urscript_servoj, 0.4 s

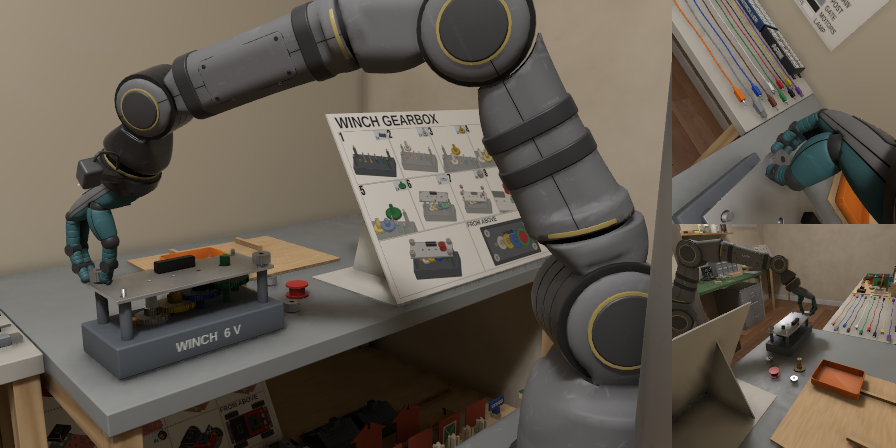R joints -46 19 -16 89 -8 39 23, 510 271 98, -2 1 -100, 97 24 -1, 14, tips 12 26 104, 20 51 105, 6 55 105. Torso joints 387. Base. Camera -160 508 290, 73 -65 -20, -67 -75 -1
servoj([-0.7967, 0.3311, -0.2725, 1.5451, -0.1441, 0.6749, 0.4080])
rq_move(211)
set_thumb([0.012, 0.026, 0.104])
set_index([0.020, 0.051, 0.105])
set_middle([0.006, 0.055, 0.105])
set_torso([0.387])
set_base([0.000, 0.000, 0.0000])

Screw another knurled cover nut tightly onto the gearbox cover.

servoj([-0.6765, 0.3208, -0.1759, 1.5498, -0.0025, 0.6487, 0.1108])
rq_move(255)
set_thumb([0.015, 0.037, 0.101])
set_index([0.019, 0.045, 0.103])
set_middle([0.005, 0.046, 0.102])
set_base([0.000, 0.000, 0.0003])
